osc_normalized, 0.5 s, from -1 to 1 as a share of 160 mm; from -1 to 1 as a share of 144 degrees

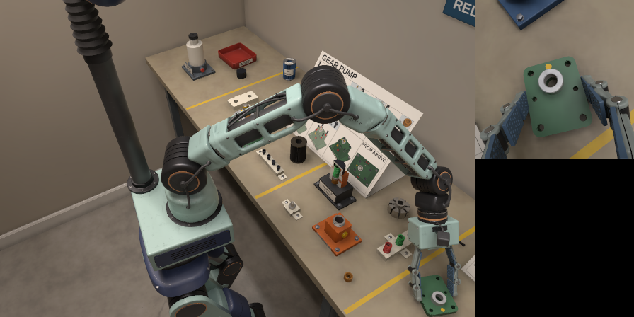R 508 -400 884, -15 -55 -82, -97 26 0, 75. Base. Camera -48 -648 1805, 22 67 -71, 93 -37 -6

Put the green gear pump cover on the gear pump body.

[-0.030, 0.114, 0.416, 0.008, -0.002, -0.090, 0.13, 0.000, 0.000, 0.000]
